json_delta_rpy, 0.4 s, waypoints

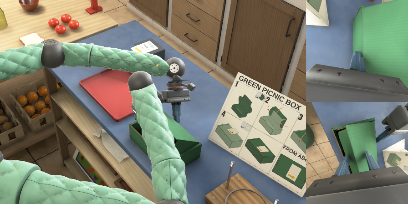R 698 -338 158, 27 -5 -96, 95 -16 27, 48. L 824 -356 73, -43 -47 -77, -89 35 28, 0. Base. Camera -130 -1064 1260, 55 49 -68, 67 -74 2

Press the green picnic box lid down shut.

{"right": {"position": {"x": -9.8, "y": 0.9, "z": -24.4}, "rotation": {"roll": -2.1, "pitch": -14.3, "yaw": 0.2}, "grip": 0.47}, "left": {"position": {"x": -0.6, "y": -0.6, "z": -1.0}, "rotation": {"roll": 0.0, "pitch": 0.1, "yaw": 0.0}}, "base": {"forward": 0.1, "left": 0.1, "turn_left": 0.0}}
